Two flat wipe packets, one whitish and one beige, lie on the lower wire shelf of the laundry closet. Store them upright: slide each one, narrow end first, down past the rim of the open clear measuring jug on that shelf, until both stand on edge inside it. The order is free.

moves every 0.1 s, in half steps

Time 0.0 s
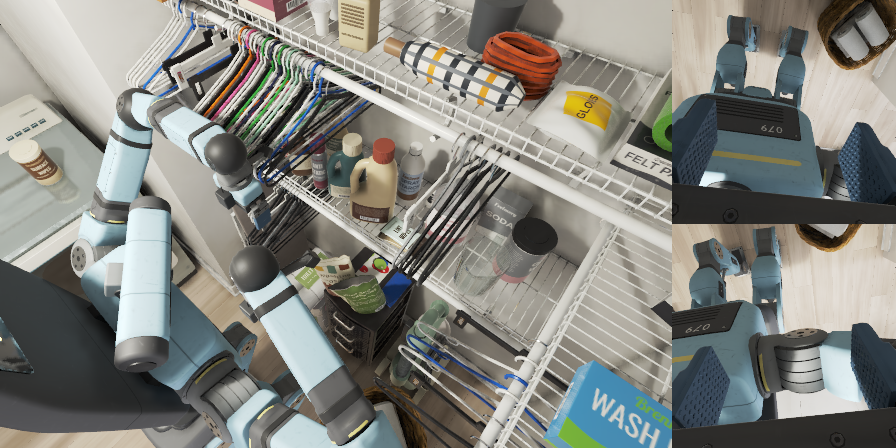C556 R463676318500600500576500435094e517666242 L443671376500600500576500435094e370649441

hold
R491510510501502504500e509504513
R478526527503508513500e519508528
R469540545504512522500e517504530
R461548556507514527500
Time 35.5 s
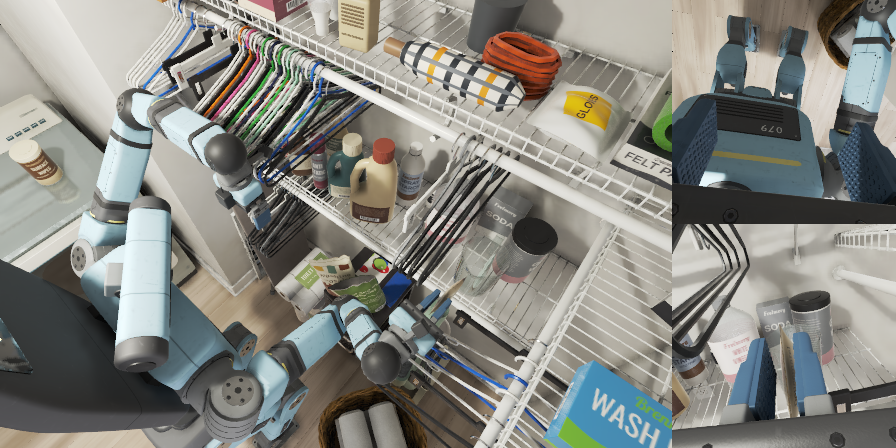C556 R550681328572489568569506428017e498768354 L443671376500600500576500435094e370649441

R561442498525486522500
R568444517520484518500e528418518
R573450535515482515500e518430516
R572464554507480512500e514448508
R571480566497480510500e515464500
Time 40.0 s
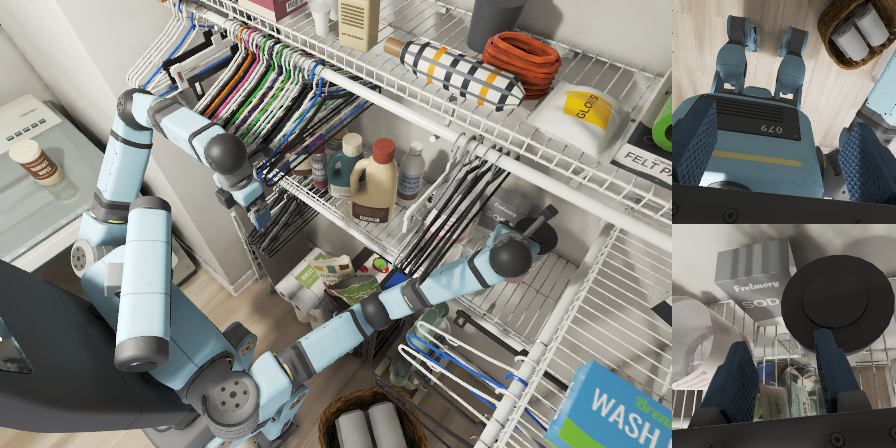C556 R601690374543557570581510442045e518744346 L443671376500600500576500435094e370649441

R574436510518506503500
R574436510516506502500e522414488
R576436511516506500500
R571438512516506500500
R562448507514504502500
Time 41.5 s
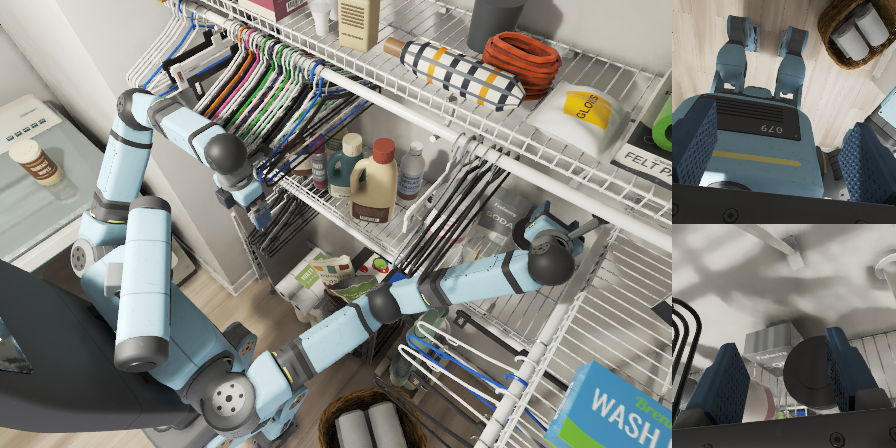C556 R610670368547533582578528444060e522726344 L443671376500600500576500435094e370649441

R418504452518500495500
R418506452520500495500
R420504453519500497500
R420504453518500497500
R418504452518500497500e467528528
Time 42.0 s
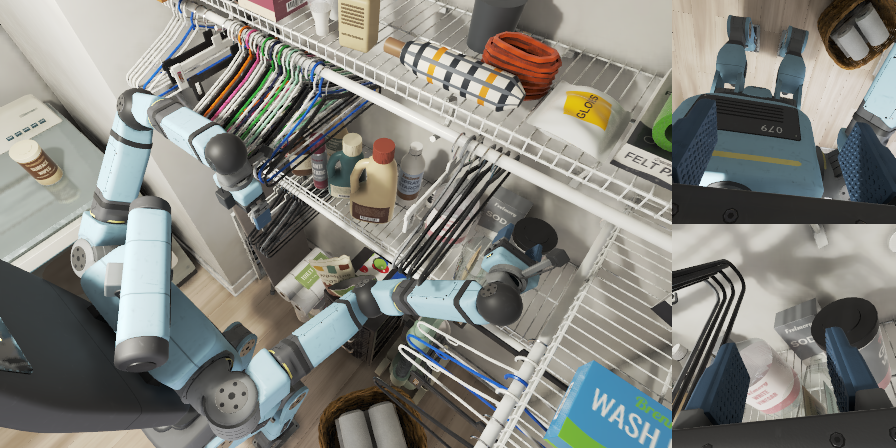C556 R588671355549515586579534448060e513739352 L443671376500600500576500435094e370649441

R418504452518500497500e467522528
R420502453518500495500e467518528
R432504460516500496500
R449502469511500499500
R474502482506500500500
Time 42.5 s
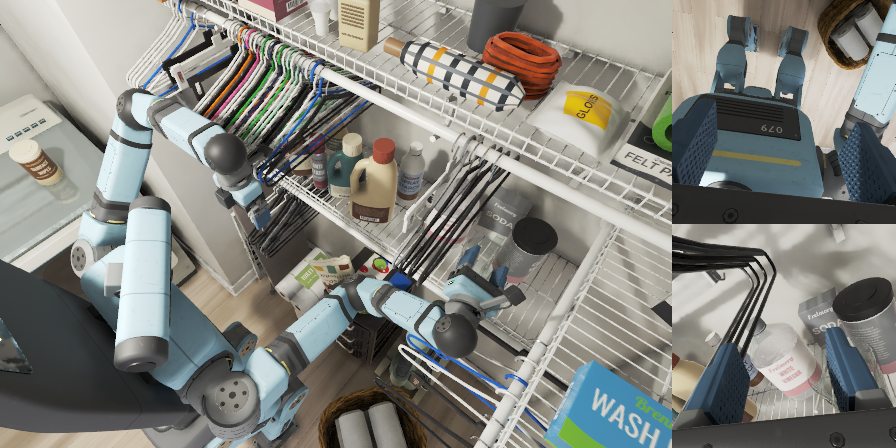C556 R570671344551502586579538453060e506744359 L443671376500600500576500435094e370649441

R493500496
R499500502
hold
hold
hold
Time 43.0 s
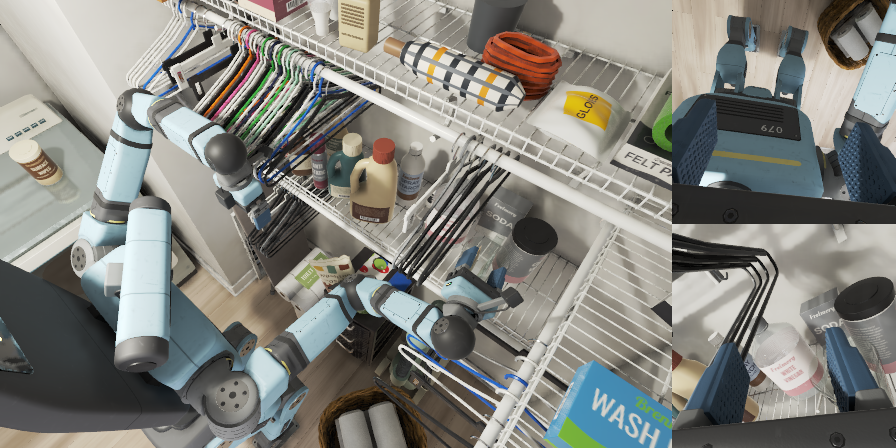C556 R569672344550501586580539453060e505744359 L443671376500600500576500435094e370649441

hold
hold
hold
hold
hold
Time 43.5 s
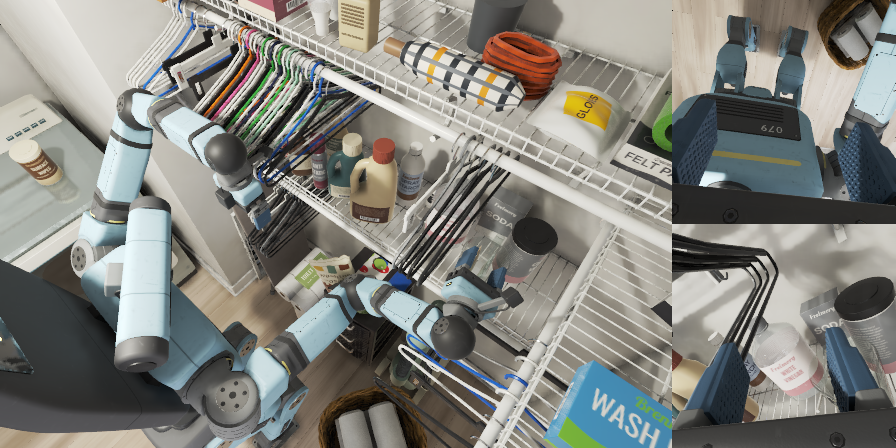C556 R569672344550501586580539453060e506744359 L443671376500600500576500435094e370649441

hold
hold
hold
hold
hold
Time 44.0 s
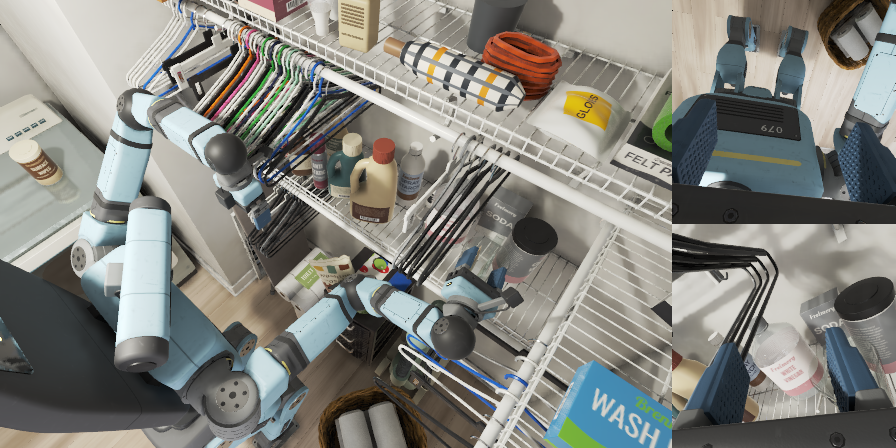C556 R569672344550501586580539453060e506744359 L443671376500600500576500435094e370649441

done
